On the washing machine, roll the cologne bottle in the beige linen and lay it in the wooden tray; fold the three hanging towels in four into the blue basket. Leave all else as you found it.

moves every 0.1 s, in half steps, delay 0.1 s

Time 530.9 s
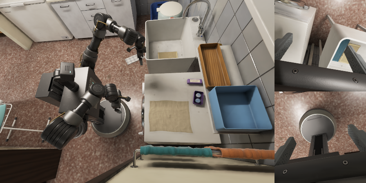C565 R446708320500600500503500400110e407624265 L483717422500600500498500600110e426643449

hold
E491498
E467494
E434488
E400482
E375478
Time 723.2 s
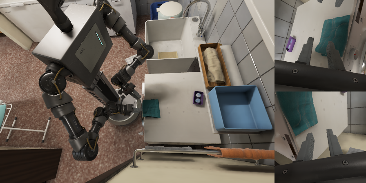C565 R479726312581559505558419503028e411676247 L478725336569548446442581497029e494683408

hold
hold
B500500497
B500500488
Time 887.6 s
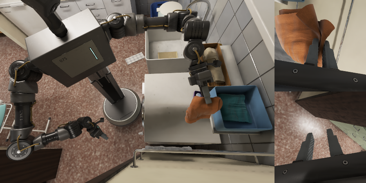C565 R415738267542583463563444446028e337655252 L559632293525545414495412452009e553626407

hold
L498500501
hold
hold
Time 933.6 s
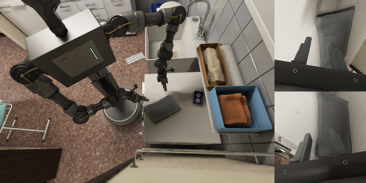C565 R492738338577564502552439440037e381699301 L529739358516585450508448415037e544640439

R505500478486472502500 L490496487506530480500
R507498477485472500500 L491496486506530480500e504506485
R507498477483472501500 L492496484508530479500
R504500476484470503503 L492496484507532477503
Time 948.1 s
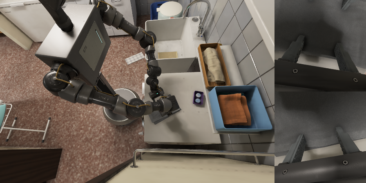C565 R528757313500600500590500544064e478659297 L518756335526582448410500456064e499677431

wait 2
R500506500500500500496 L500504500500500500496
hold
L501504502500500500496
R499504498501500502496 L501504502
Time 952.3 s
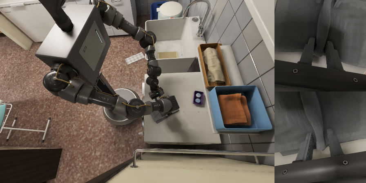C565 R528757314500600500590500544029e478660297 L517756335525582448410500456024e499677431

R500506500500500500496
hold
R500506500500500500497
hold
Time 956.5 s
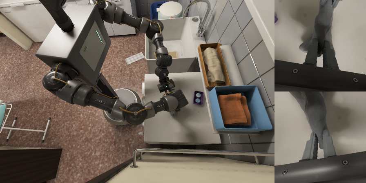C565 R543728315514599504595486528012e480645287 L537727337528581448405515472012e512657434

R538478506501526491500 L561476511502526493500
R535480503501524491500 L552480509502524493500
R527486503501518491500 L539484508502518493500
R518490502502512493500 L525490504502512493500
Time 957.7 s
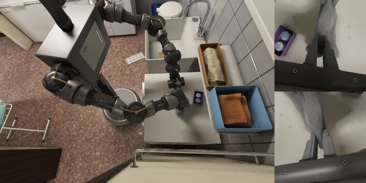C565 R553727316529596502596471505012e480647289 L552726340526579444404528495012e514652434

hold
hold
hold
hold
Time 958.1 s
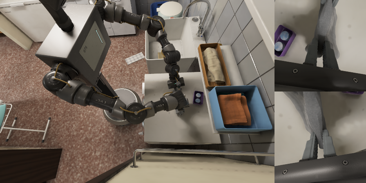C565 R553728316529596502596471505012e480648288 L552727340526578444404529495012e513652435

hold
hold
hold
hold
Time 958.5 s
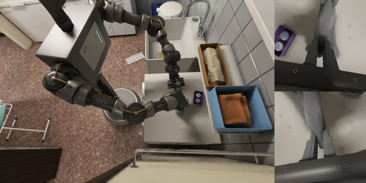C565 R553728316529596502596471505012e480648288 L552727340526578444404529495012e513652435

hold
L500500500
hold
hold
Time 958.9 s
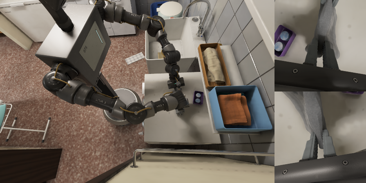C565 R553728316529596502596471505012e480648288 L552727340526578444404529495012e513652435

hold
hold
hold
R496504501499500496500 L496504499501500496500
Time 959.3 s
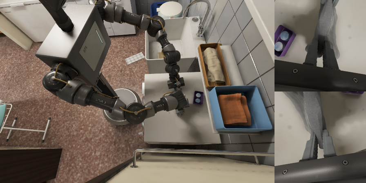C565 R553728316529596502596471505012e480648288 L552727340526578444404529495012e513652435

R492510501500500494500 L492510501500500494500
R483514500499500492500 L484514501501500491500
R480512498499500492500e479514465 L479512501501500491500
R475510500502500493500e479512463 L472510499501500491500
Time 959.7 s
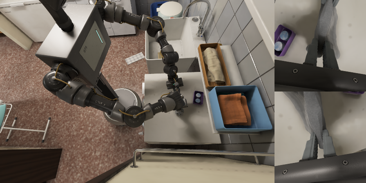C565 R551730316533594501594467505012e478650285 L550729340530577444406533495012e513654435

R472510499502500493500 L473508501500500494500
R470508500 L471508502501500496500
R470506500501500496500 L473506501501500496500
R470504500 L470506500
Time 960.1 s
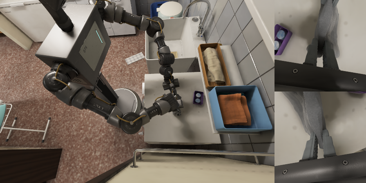C565 R546732316537593502593463505012e474652278 L545731340533576444407537495012e512656437

R468504500499500496500 L471504502499500496500
R470502500 L468502500
R468502500 L466502501499500498500
R466502501 L466502501
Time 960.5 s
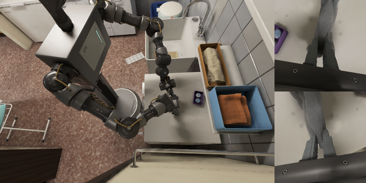C565 R540733316539592502592461505012e470654274 L539731340534575444408538495012e512658439

R465502502502500499500 L466502501
R466502501501500497500 L466500501
R466500499 L464500500501500497500
R465502502 L465502502
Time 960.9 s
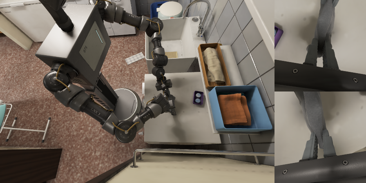C565 R534733316540592502592460505012e467656269 L533732340535575444408539495012e511659440

R466502501 L465502502
R466502501 L469502502
R468502500499500498500 L471502502
R471502502 L471502502499500498500
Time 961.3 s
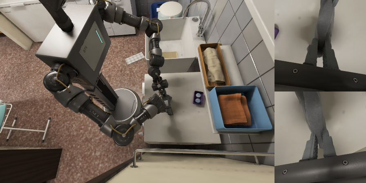C565 R527733316540592502592460505012e463657266 L526732340535575444408540495012e510661441

R475504500 L473502501
R483502500
L494500500
hold
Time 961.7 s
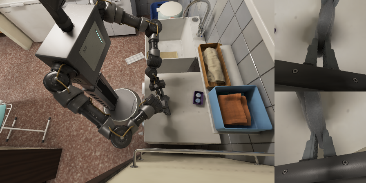C565 R523734316540591502591459505012e461659264 L522732340536575444409540495012e510662441

hold
hold
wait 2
R492502501499500498500 L492504501
R485508501 L485508501501500497500
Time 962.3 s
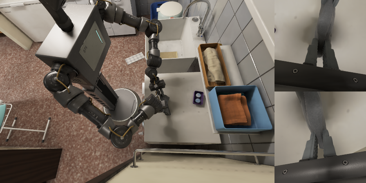C565 R523734316540591502591460505012e461659264 L522732340536575444409540495012e510662441

R481514500499500498500 L479514501
R481516500501500497500 L481516500501500496500
R481520500 L481520500
R481522500501500496500 L484522501
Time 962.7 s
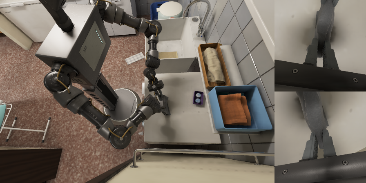C565 R520736316542591502591458505012e459661263 L519735340537575445409542496012e509664441

R483522500e487510492 L482522502499500498500
R482524502501500496500 L482524502501500496500
R483522500 L481522500
R479526501501500496500 L479524501500500494500
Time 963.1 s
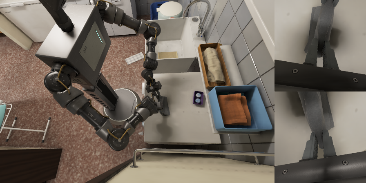C565 R517740317544590502590456505012e456663261 L515739341538574445410543495012e507667440

R477528500500500494500 L475528500500500494500
R473530501499500492500 L473530501499500492500
R475528500501500491500 L475530500499500492500
R475530500501500491506 L477530502501500491500
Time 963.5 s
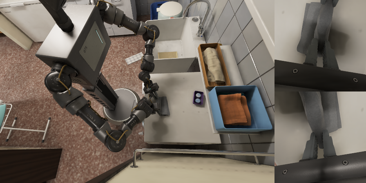C565 R513746317547588502588453504012e451667259 L511744340541572445412547496012e505671439

R479528501501498491500 L479528501501500491500
R482524502499498492500 L482524502
R485518501500500494500 L486518503501500496500
R490510501 L490512501501500496500
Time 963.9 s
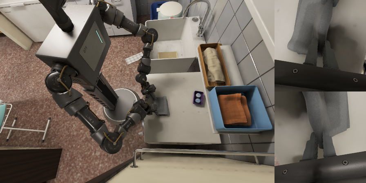C565 R508751317551586503586448505012e445671257 L507750341545570445414552496012e502674436

R494506500
hold
hold
hold
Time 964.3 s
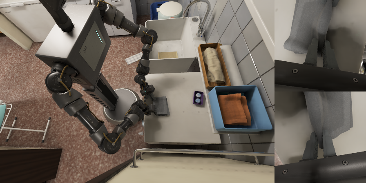C565 R507753317553585503585447504012e443672257 L506751341546569445415553496012e502675435

R498500501500500500516 L498500501500500500516
R494500502 L494500500
R490500501 L487500500
R485498499499500498500 L483500500
R480498498 L479500501
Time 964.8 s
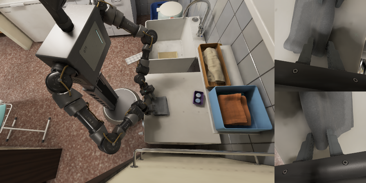C565 R506753317553585503585447504028e443672256 L505751341546569445415553496028e501675435

R476500498499500498500 L477500500499500498500
R472500499501500497500 L474500498
R470500500 L472500499501500496500
R472500499501500497500 L472498499
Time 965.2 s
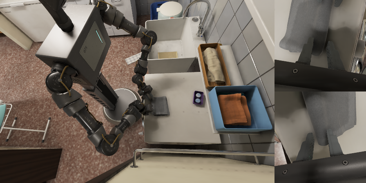C565 R502753317554584503584446504028e440672255 L500752341547569445416554496028e501676434

R475500500499500496500e486498490 L472498499
R477500500 L478500499499500498500e491508493
R481498500499500498500 L481500500
R485492499 L485492501
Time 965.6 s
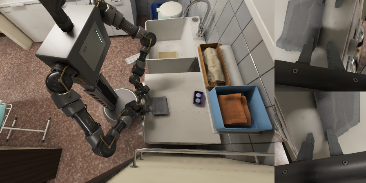C565 R497753317556583503583444504028e436672253 L495751340548568445417555496028e499677432

R487482500 L487480498
R487466500 L489466498
R489454500 L489454500
R492448501 L492446501
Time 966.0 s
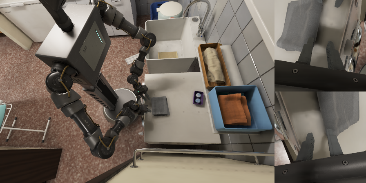C565 R494749316556583503583444504028e435671251 L493748340548568445417556496028e500676431

R494448500 L492448501
R494458502 L494458500
R496470499 L496470499
R497486499
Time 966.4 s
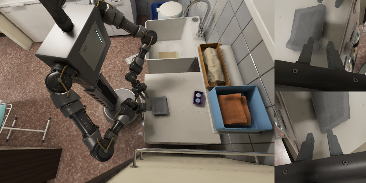C565 R492740316556583503583444504028e436668249 L491739340548568445417556496028e501674433

L500494500
hold
hold
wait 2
R497498499 L505502496499500503504
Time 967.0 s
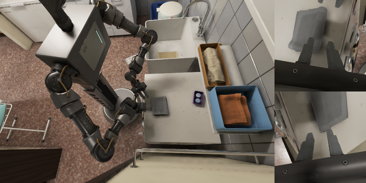C565 R492738316556583503583444504028e436667249 L491737340548568445417556496028e502674434

R497498497 L513502494501500508507
R495496491 L526504491501498515500e470544540
R492496488 L537504489499498522504e465548540
R490494482 L548508485498498526500
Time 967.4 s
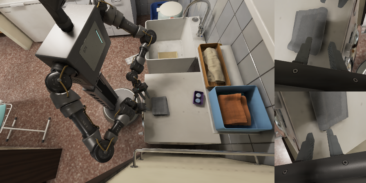C565 R491738315556583503583444504028e436666248 L493737339545570445415552496035e499679438

R486494477e482484479 L554508483498500530504
R486492473 L557510482499500534500
R484492472 L557510482500500536503
R484490472 L553510482499498534500
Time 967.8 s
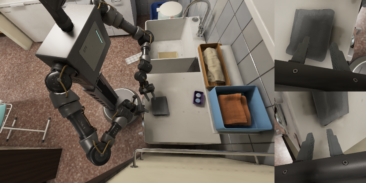C565 R489736312556583503583444504028e432664245 L503739336532577445406534494043e496683440

R481490471 L545510484500498530504
R481490471 L537510489500498525500
R481490471 L525510493501500521500
R483490470 L516516497499498515500
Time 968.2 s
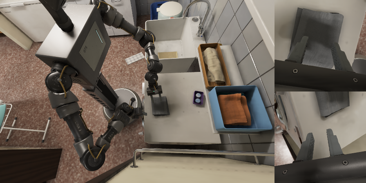C565 R486735306556583503583444504028e426661240 L512741333515582445401514493050e498679435

R484490472 L508524499500498511500
R485492476 L504536501501498510500
R485492476 L504542501501498508500
R486494479 L504546501501498508500
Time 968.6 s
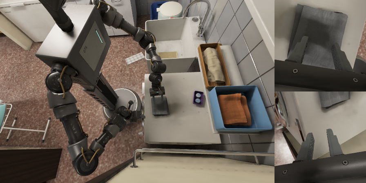C565 R482733300556583503583444504028e420658236 L514745333508583445400505492050e498679432

R488494483 L503544501
R492496490 L502536499501500504500
R495496493 L500526500
hold
